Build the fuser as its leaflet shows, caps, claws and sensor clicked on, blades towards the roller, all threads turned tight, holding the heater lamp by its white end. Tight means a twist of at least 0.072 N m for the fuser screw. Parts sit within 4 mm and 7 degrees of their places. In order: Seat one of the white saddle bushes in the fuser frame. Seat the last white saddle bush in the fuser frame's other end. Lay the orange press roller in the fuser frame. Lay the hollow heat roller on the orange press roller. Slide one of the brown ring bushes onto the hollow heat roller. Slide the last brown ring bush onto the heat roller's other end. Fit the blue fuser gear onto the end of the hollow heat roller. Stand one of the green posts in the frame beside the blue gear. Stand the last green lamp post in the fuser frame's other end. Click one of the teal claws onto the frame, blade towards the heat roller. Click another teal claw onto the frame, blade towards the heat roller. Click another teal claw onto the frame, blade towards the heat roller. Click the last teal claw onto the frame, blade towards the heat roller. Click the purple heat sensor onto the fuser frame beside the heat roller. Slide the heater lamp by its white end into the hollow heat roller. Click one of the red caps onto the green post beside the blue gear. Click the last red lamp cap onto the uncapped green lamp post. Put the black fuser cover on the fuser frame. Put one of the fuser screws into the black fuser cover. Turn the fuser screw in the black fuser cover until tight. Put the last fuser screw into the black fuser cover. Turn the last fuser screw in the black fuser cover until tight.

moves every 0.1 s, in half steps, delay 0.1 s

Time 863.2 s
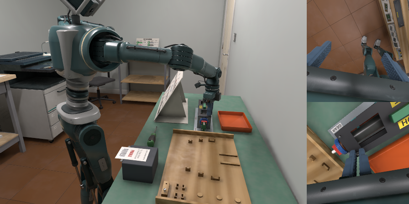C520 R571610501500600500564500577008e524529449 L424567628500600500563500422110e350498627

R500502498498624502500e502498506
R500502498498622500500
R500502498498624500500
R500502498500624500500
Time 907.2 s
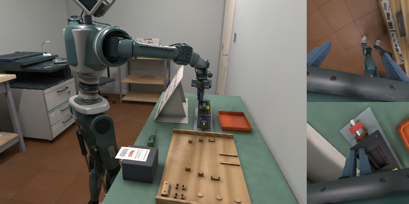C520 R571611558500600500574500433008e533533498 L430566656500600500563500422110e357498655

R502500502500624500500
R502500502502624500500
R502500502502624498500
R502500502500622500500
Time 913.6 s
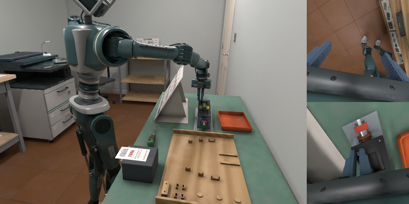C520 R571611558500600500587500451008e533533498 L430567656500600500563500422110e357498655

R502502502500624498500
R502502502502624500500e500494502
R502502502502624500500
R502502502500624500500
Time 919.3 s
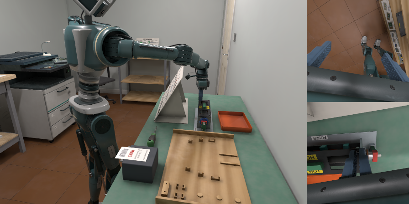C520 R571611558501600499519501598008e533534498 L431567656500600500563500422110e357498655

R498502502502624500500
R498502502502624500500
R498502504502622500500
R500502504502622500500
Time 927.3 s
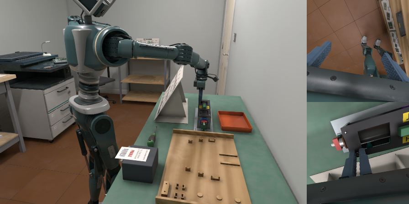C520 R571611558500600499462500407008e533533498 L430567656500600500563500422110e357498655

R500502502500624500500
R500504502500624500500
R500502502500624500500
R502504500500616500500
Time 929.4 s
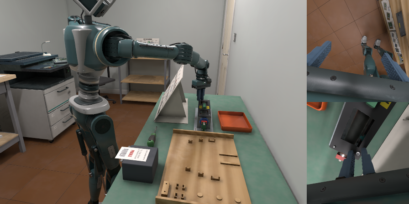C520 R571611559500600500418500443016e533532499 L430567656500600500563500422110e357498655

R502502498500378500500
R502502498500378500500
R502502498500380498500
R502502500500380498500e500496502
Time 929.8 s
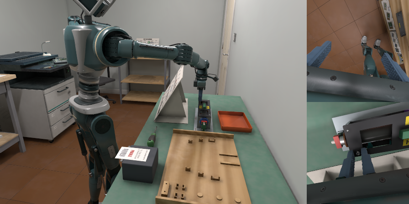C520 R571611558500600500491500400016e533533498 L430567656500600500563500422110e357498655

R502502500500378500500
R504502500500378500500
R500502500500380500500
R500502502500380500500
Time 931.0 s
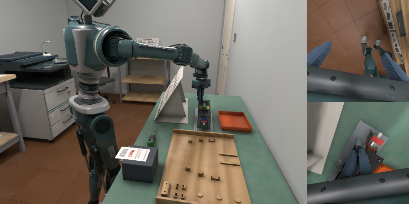C520 R571611558500600500587500550008e532534498 L430567656500600500563500422110e357498655

R502502500500550500500e500494502
R502502500500594500500
R502502500500618500500
R500502500500624500500
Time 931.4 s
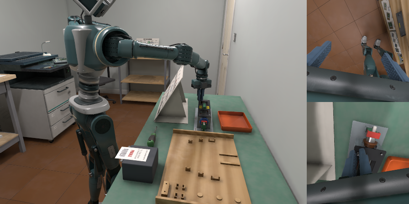C520 R571611558500600500600500509008e533533498 L430567656500600500563500422110e357498655

R500502500500624500500
R500502500500622500500
R500502500500622500500e500494502
R500502500500622500500
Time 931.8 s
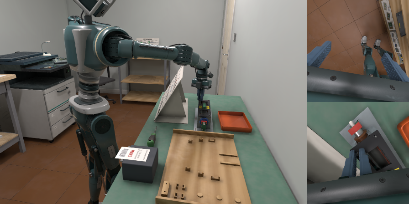C520 R571611558500600500571500429009e533533498 L431567656500600500563500422110e357498655

R500502500500622500500
R500502502500622500500
R500502502500622500500
R500502502500622500500
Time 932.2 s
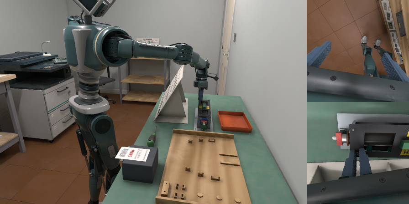C520 R571611558500600500491500400008e533533498 L430567656500600500563500422110e357498655

R500502502500622500500
R500502502500622500500
R500502502500622498500e500494502
R502502502500620498500
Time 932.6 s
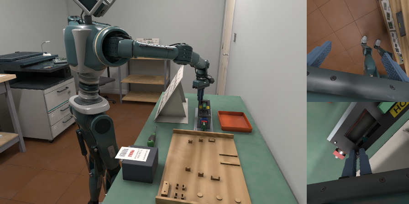C520 R571611558500600499418500443008e533533498 L430567656500600500563500422110e357498655

R502504500502620500500
R500504500502614500500
R500502500500574500500
R500504502500530500500
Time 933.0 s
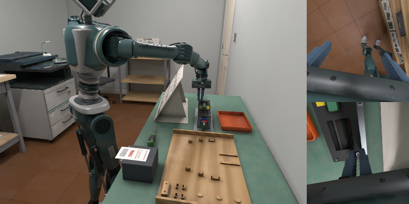C520 R571611558501600500402501521008e533532498 L430567656500600500563500422110e357498655

hold
hold
R500504500500498500510
R500504500500498500508
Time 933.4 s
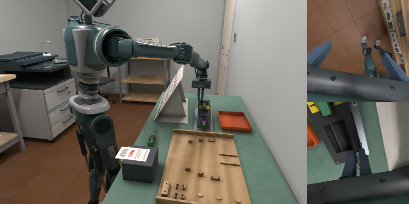C520 R571611558501600500404501527008e533532498 L430567656500600500563500422110e357498655

hold
hold
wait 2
R500486498500500502540
R502470492500500500540
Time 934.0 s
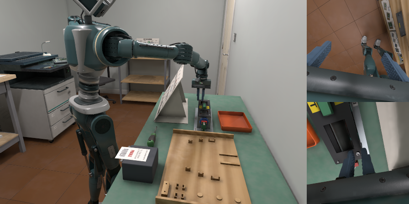C520 R571611558501600500404501527016e533532498 L430567656500600500563500422110e357498655

R504458474500500500540
R505456452500498500533
R508454437
R508452431
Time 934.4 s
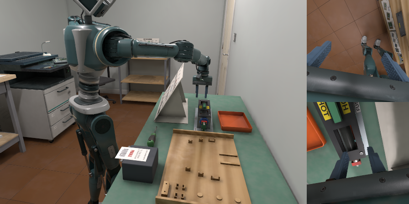C520 R572604553500600500404501526045e533528492 L430567657500600500563500422110e357498655

R508450431
R508450431e487474441
R508452433
R508454437
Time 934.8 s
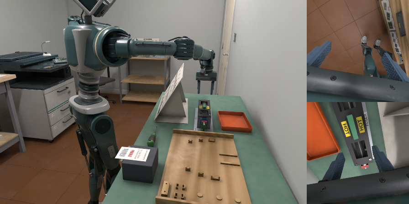C520 R574594538501600500403501526060e531524478 L431567656500600500563500422110e357498655

R507464450
R504476464
R501488482
hold
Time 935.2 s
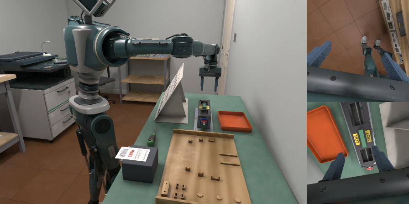C520 R575586527500600500403500526060e528521470 L431567656500600500563500422110e357498655

hold
hold
hold
hold
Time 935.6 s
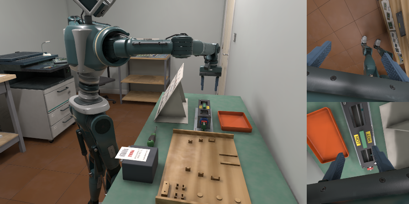C520 R575585527500600500403500526060e527521469 L431567657500600500563500422110e357498655

hold
hold
hold
hold
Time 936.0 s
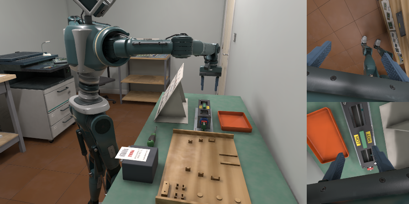C520 R575585527500600500403500526060e527521469 L431567656500600500563500422110e357498655

hold
hold
hold
hold
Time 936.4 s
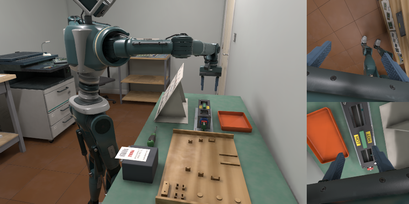C520 R575585527500600500403500526060e527521469 L431567656500600500563500422110e357498655

done
